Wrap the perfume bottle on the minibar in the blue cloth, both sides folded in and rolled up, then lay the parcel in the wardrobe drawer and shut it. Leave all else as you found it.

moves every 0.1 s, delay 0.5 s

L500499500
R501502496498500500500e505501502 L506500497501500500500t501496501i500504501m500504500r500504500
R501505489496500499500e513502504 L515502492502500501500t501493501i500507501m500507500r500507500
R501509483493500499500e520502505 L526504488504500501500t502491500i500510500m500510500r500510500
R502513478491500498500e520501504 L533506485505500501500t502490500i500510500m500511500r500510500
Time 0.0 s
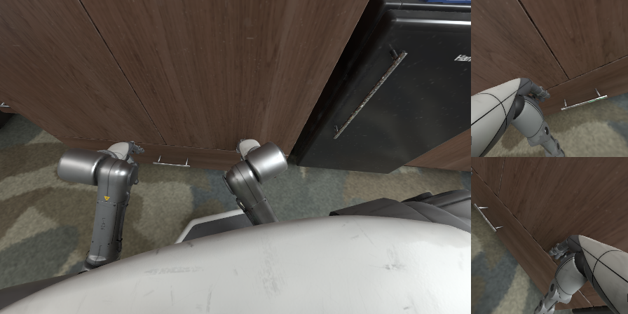C560 R504640326500600500478500598104t509490633i525612635m507613635r489613631e544643243 L409641325500600500522500402104t509510633i525388635m506387635r489387631e408640229 E488560

R503513479491500498500e511500498 L532506485505500501500t502490500i500510500m500511500r500511500
R502510483492500499500e502500494 L525506488504500501500t500495500i500502500m500502500r500506500
R501506489495500499500 L515503493t501482500i500509500m500505500r500505500
L506501497t500499500i500500499m500502500r500501500
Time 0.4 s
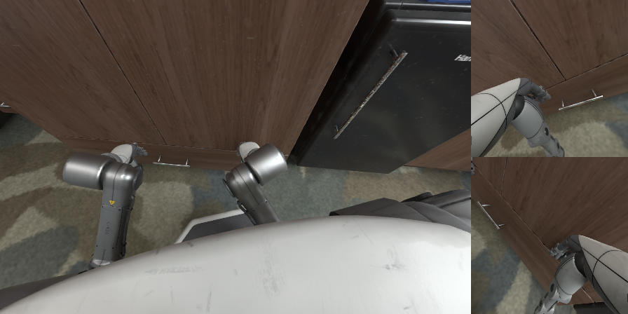C560 R504642323501600496478504598104t509490633i525612635m507613635r489613631e546644244 L414642323499600502522502402095t510504634i525394636m506393635r489392631e410640227 E488560

Lt500501500i500499500m500501500r500502500
Li500499500m500501500
hold
R500498500 L500498500
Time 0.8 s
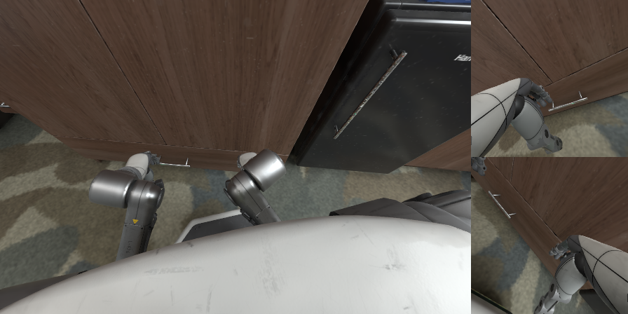C560 R505647314504599484479517596104t509490633i525612635m507613635r489613631e552644243 L426645318498600509522509403072t512491634i525404636m506403635r489404631e421642216 E488560

R500495500e499495500 L500494500e500495500
R500490500e500490499 L500490500e500489499
R500485499e501485499 L501485500e500485499
R500482499e501482500 L501482499e500482499
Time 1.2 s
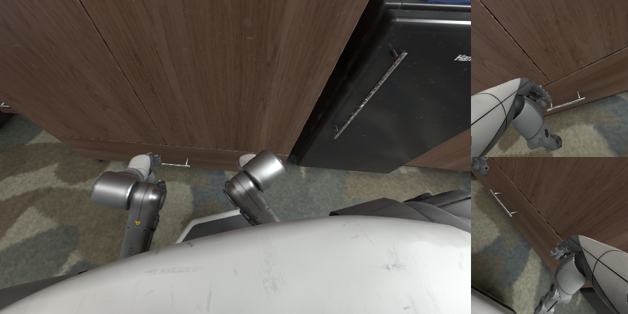C560 R505647314504598483479517596104t509490633i525612635m507613635r489613631e551644243 L426645318498600508522509403070t512492634i525406636m506405635r489406631e421642216 E488560

R501478500e499480501 L500477499e500480501
R501474500e497479503 L500474500e499480503
R500474500e497479503 L500474500e500479503
R500476500e498479501 L500476500e500479501
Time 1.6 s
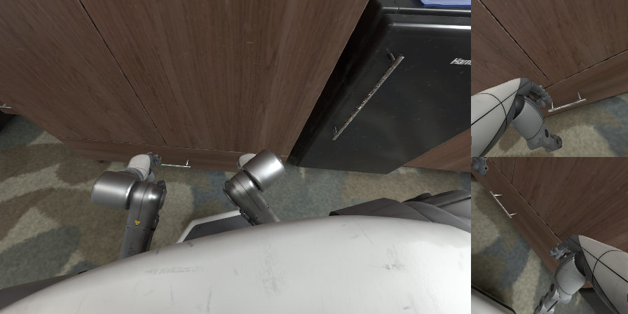C560 R505647314504598483479517596104t509490633i525612635m507613635r489613631e551644243 L426645318498600508522509403070t512492634i525406636m506406635r489406631e421643216 E488560

R500478499e500479500 L500478500e500479500
R500479499e500479500 L500479500e500479500
R500479500e500479500 L500478500e500479500
R500478500e499479501 L501477500e500479500
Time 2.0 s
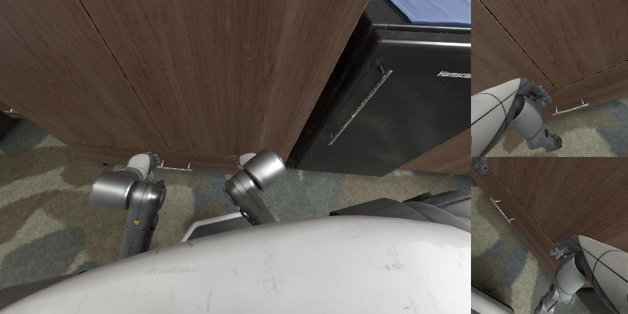C560 R505646314504598483479517596104t509490633i525612635m507613635r489613631e551645243 L426644318498600509522509403070t512492634i525406636m506406635r489406631e421643217 E488560

R500479500e500479500 L501479499e500479499
R500478499e500479500 L500479499e500479499
R501479499e501479500 L500479500e500479499
R501478500e500479500 L500478500e500479500
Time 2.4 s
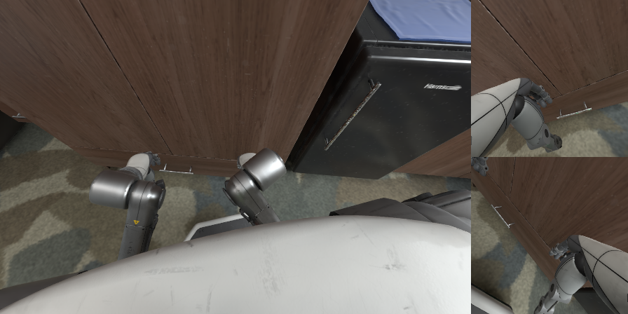C560 R505646314504598483479517596104t509490633i525612635m507613635r489613631e550645244 L426643318498600508522509403070t512492634i525406636m506406635r489406631e421643217 E488560

R500480500e500479500 L501479500e500479499
R500479500e500479500 L500478499e500479500
R501478499e500479500 L500478499e500479500
R500477499e499479500 L500477500e500479500
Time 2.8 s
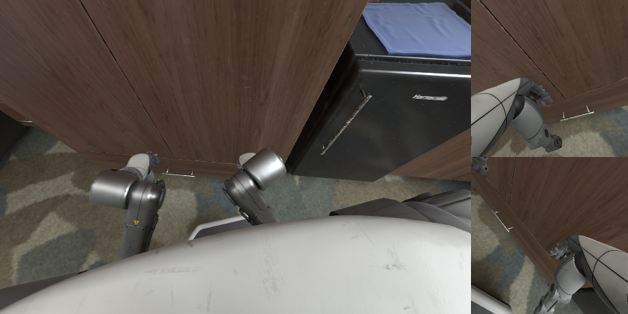C560 R505646314504598483479517596104t509490633i525612635m507613635r489613631e550644244 L426643318498600508522509403070t512492634i525406636m506406635r489406631e421642217 E488560

R500478499e500479500 L501478500e500479500
R500480500e500479500 L501479500e500479499
R501479500e500479500 L500479499e500479499
R501479500e500479500 L500479499e500479499
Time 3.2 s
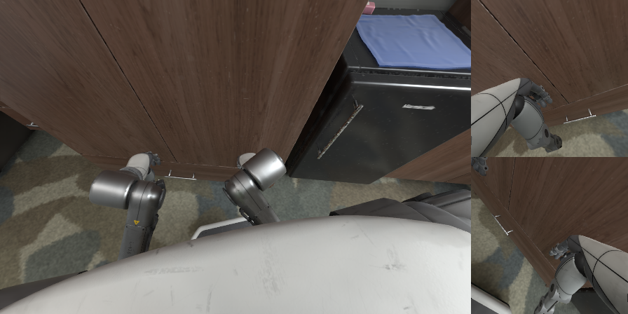C560 R505646314504598483479517596104t509490633i525612635m507613635r489613631e550644244 L426643318498600508522509403070t512492634i525406636m506406635r489406631e421642217 E488560

R500479499e501479500 L500479500e500479499
R500479499e501479500 L500479500e500479500
R500479500e500479500 L501478499e500479500
R500481500e501479499 L501480499e500479498
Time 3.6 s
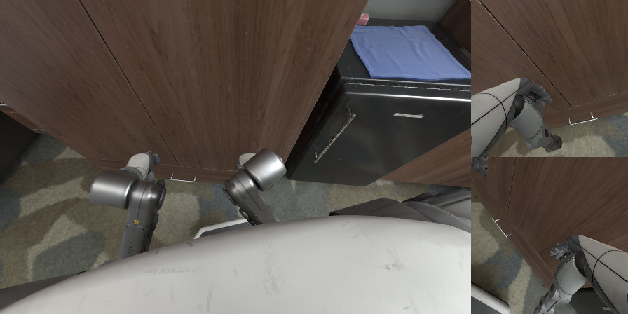C560 R505646314504598483479517596104t509490633i525612635m507613635r489613631e550645244 L426643318498600509522509403070t512492634i525406636m506406635r489406631e421643217 E488560

R500485499e503479496 L500485500e500479495
R501490499e503485497 L500490500e500485496
R501494499e501494499 L500494499e500493498
hold
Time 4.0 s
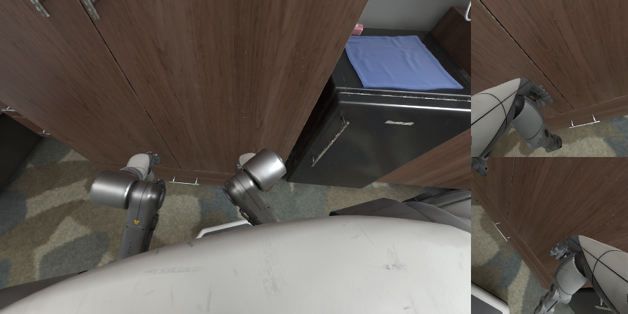C560 R505646314504598483479517596104t509490633i525612635m507613635r489613631e551644244 L426643318498600508522509403070t512492634i525406636m506406635r489406631e421642217 E488560

R500499500
R500499500
hold
hold
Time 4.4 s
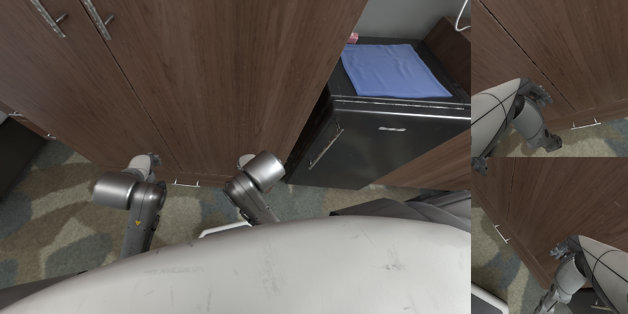C560 R505648314504598483479517596104t509490633i525612635m507613635r489613631e551644243 L426645318498600508522509403070t512492634i525406636m506406635r489406631e421642216 E488560

R501498499 L501497500
R501494500e500495501 L501494500e500495500
R500490500e500490501 L501490500e500490499
R500486499e500485500 L500485499e500485499
R500482499e500482500 L500481499e500482499
R500477499e499479501 L500477499e500479501
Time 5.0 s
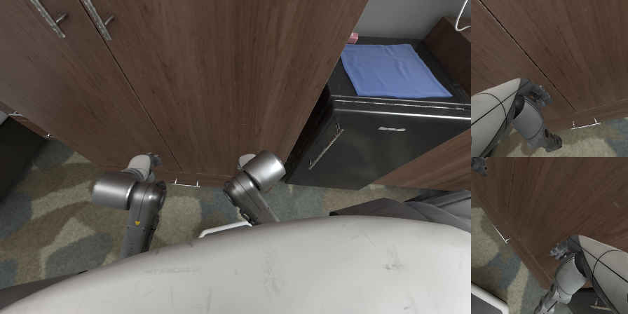C560 R505648314504598483479517596104t509490633i525612635m507613635r489613631e551644243 L426645318498600508522509403070t512492634i525406636m506406635r489406631e421642216 E488560

R501473500e497479503 L501474500e500479503
R501473500e497479503 L501473500e499479504
R500475500e498479502 L500474500e499479503
R500477499e499479501 L500477499e500479501
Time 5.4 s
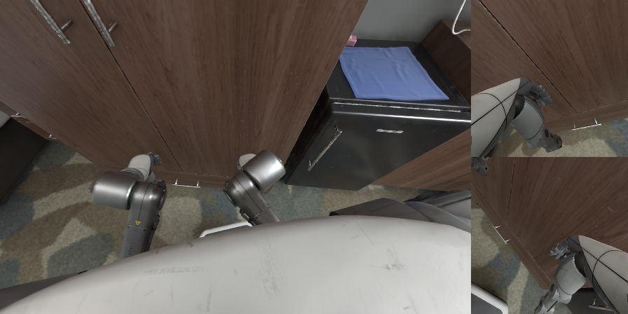C560 R505647314504598483479517596104t509490633i525612635m507613635r489613631e551644243 L426645318498600508522509403070t512492634i525406636m506406635r489406631e421642216 E488560

R500478499e500479500 L500478499e500479500
R501480499e501479499 L501480499e500479499
R501479499e500479500 L501479500e500479500
R500478499e499479501 L500478500e500479501
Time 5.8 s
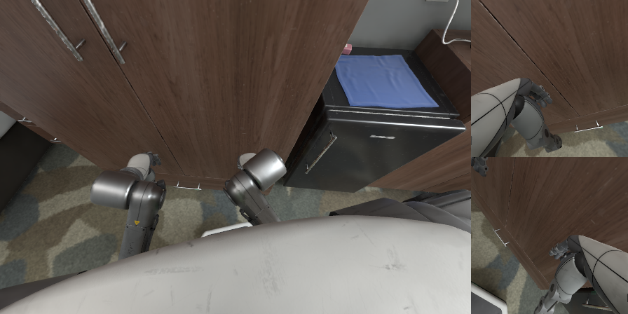C560 R505646314504598483479517596104t509490633i525612635m507613635r489613631e550643244 L426643318498600509522509403070t512492634i525406636m506406635r489406631e421641217 E488560

R500479500e500479500 L500478500e500479500
R501479500e500479500 L501478499e500479500
R501479499e500479500 L501479499e500479499
R500478499e500479501 L500478499e500479500
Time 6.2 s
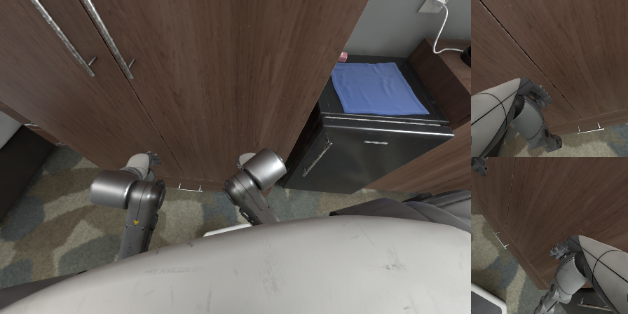C560 R505646314504598483479517596104t509490633i525612635m507613635r489613631e550644244 L426643318498600508522509403070t512492634i525406636m506406635r489406631e421642217 E488560

R500479499e500479500 L500479499e500479499
R501479500e500479500 L501479500e500479500
R501479499e500479500 L501478500e500479500
R500478499e500479500 L500478499e500479500
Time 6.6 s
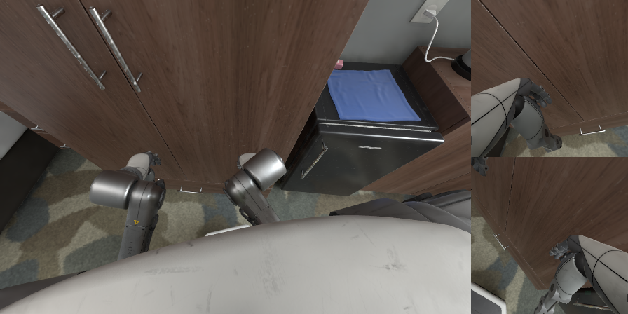C560 R505646314504598483479517596104t509490633i525612635m507613635r489613631e550644244 L426643318498600508522509403070t512492634i525406636m506406635r489406631e421642217 E488560

R500479499e500479500 L500479499e500479499
R500479500e500479501 L500478499e500479500
R501479500e500479500 L501478499e500479500
R501478499e500479500 L501478500e500479500
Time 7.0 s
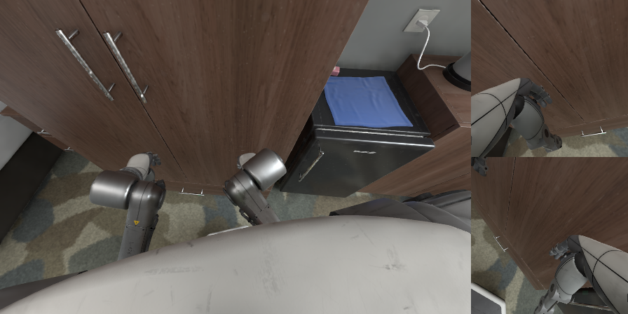C560 R505646314504598483479517596104t509490633i525612635m507613635r489613631e551643244 L426644318498600508522509403070t512492634i525406636m506406635r489406631e421641217 E488560

R501478499e500479500 L501478500e500479500
R500479499e500479500 L500478499e500479500
R500481499e501479499 L500481499e500479498
R501485499e503480497 L500485499e500479495
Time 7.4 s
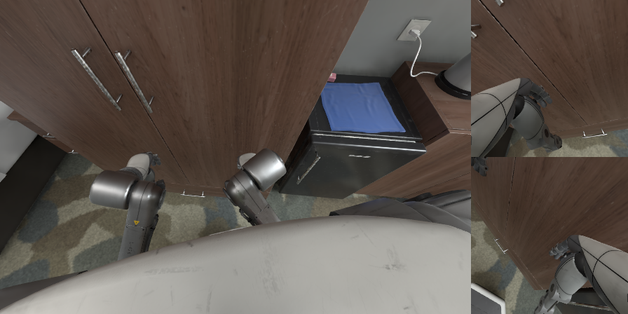C560 R505646314504598483479517596104t509490633i525612635m507613635r489613631e551644244 L426643318498600508522509403070t512492634i525406636m506406635r489406631e421642217 E488560

R501490499e503486498 L501490499e500486496
Re501494500 L501495499e500494499
R500498500 Le500499500
hold
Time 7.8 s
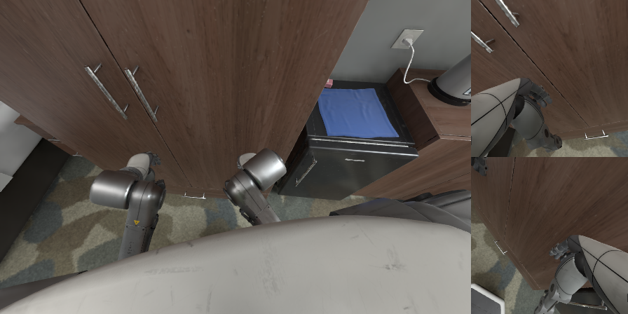C560 R505646314504598483479517596104t509490633i525612635m507613635r489613631e551644243 L426643318498600508522509403070t512492634i525406636m506406635r489406631e421642217 E488560

hold
R501499499
hold
E490497
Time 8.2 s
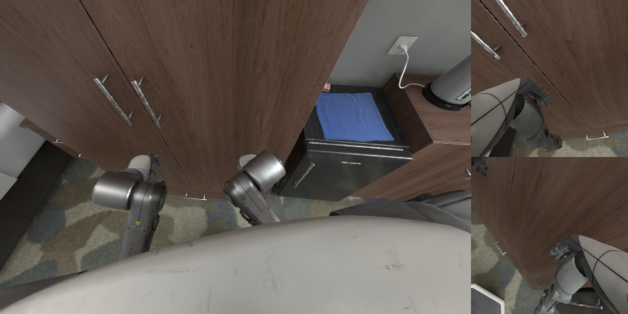C560 R505648314504598483479517596104t509490633i525612635m507613635r489613631e552644243 L426645318498600508522509403070t512492634i525406636m506406635r489406631e421642216 E488560

E468490
E436479
E403469
E375460
E357454
E349452
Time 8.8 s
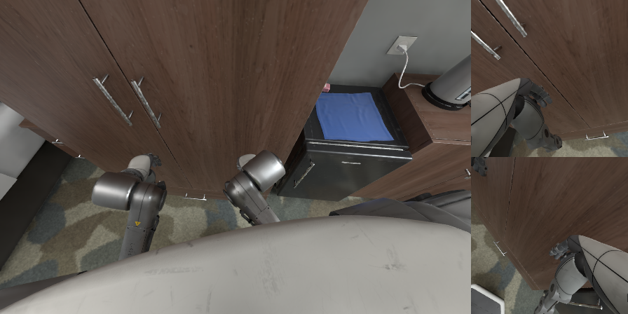C560 R505648314504598483478517596104t509490633i525612635m507613635r489613631e552644243 L426645317498600508522509403070t512492634i525406636m506406635r489406631e421642215 E487560

E353453
E368458
E393466
E426476
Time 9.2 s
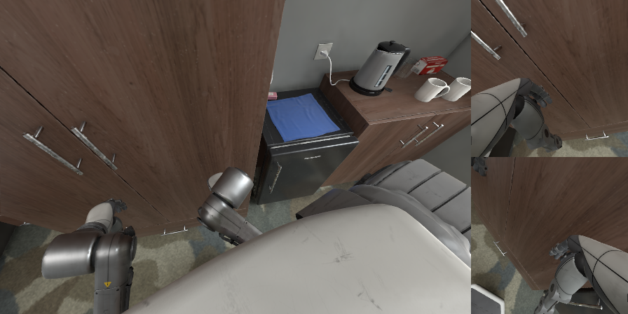C553 R477649310510598486446517583104t509490633i525612635m507613635r489613631e546645260 L402647286495600507554509417070t512492634i525406636m506406635r489406631e433644189 E467553

hold
hold
hold
hold
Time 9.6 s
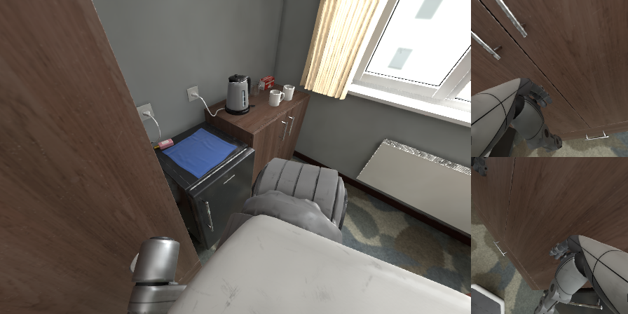C541 R433653278517598495406517529104t509490633i525612635m507613635r489613631e518649283 L391651211492600502595509471070t512492634i525406636m506406635r489406631e476648156 E427541

hold
hold
hold
B499498499
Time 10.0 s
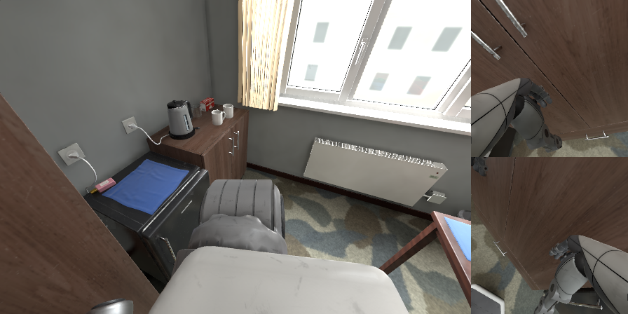C537 R425654264517598498402517511104t509490633i525612635m507613635r489613631e508651285 L396652191491600501599509489070t512492634i525406636m506406635r489406631e491649153 E416537

B498493497
B495485494
B492476490
B488467486
B486459483
B483453480
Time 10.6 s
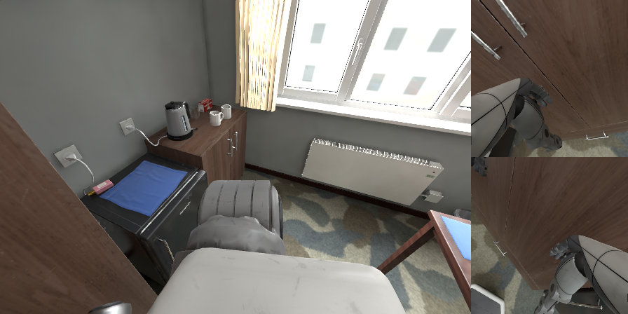C537 R425655264517598498402517510104t509490633i525612635m507613635r489613631e508651286 L397652190491600501599509490070t512492634i525406636m506406635r489406631e492649154 E416537

B481447477
B479442475
B478438474
B477436473
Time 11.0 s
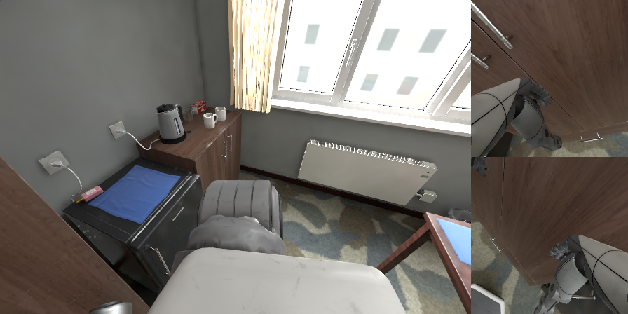C537 R426655264517598499402517510104t509490633i525612635m507613635r489613631e508651286 L397652191491600501599509490070t512492634i525406636m506406635r489406631e492649154 E416537

B476434472
B476434472
B477435473
B478438473
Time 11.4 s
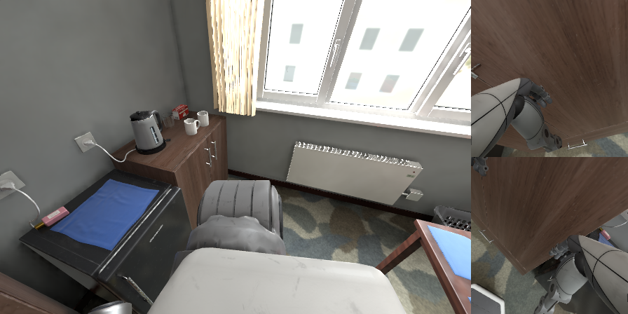C537 R426655264517598498402517510104t509490633i525612635m507613635r489613631e508651286 L397652190491600501599509490070t512492634i525406636m506406635r489406631e492649153 E416537

B479441475
B481446477
R501499499 B483451479
B485458482
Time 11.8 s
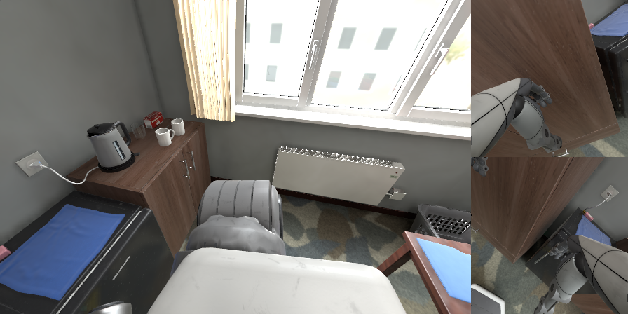C537 R425655264517598498402517510104t509490633i525612635m507613635r489613631e508651285 L397652190491600501599509490070t512492634i525406636m506406635r489406631e492649152 E416537

B487465485
B490473489
B494482492
B497491496
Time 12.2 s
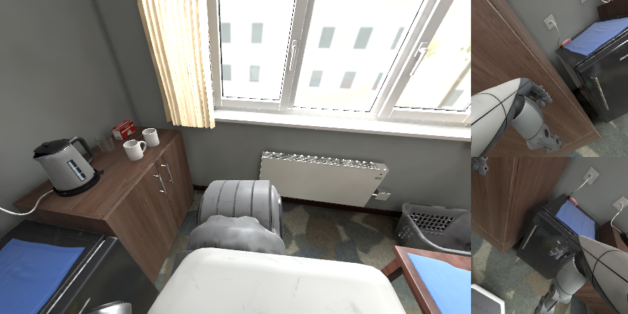C537 R425655263517598498402517510104t509490633i525612635m507613635r489613631e507651284 L396652190491600501599509490070t512492634i525406636m506406635r489406631e491649152 E416537

hold
hold
hold
hold
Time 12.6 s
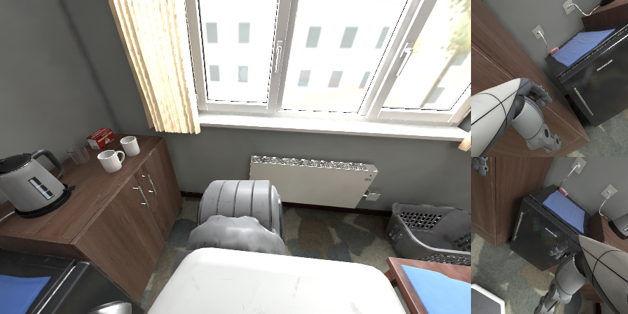C537 R425654263517599498402517510104t509490633i525612635m507613635r489613631e507651285 L396652190491600500599509490070t512492634i525406636m506406635r489406631e491649152 E416537

hold
hold
R498499500500499501500
R495499500501497503500e496501512
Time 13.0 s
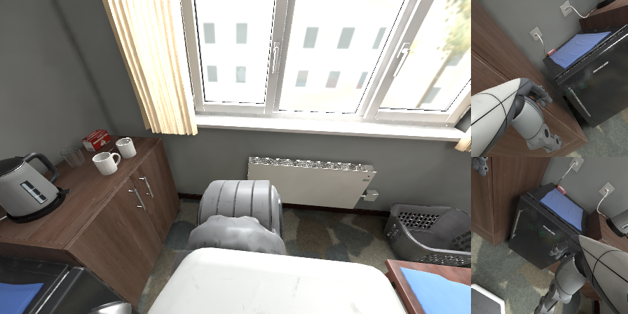C537 R425654264517598498402517510104t509490633i525612635m507613635r489613631e507651285 L396652190491600501599509490070t512492634i525406636m506406635r489406631e492649153 E416537

R492499500501494505500e494501522
R489498501501492507500e491501529
R486498501501491508500e488499535
R484498500502489509500e486497542
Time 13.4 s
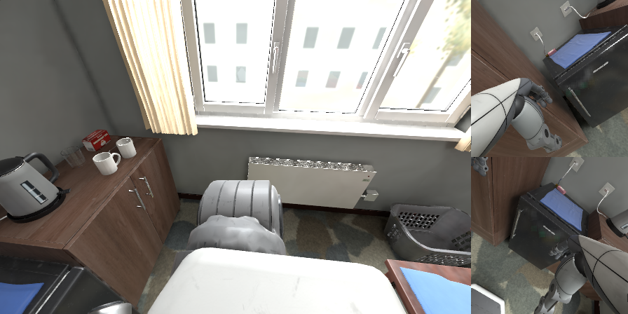C537 R425654264517599498402517510104t509490633i525612635m507613635r489613631e507651285 L396652190491600501599509490070t512492634i525406636m506406635r489406631e491649152 E416537

R484498499502487510500e483494549
R485498500501486509500e481490555
R486499502501484508500e479484560
R487500504501484508500e477478563
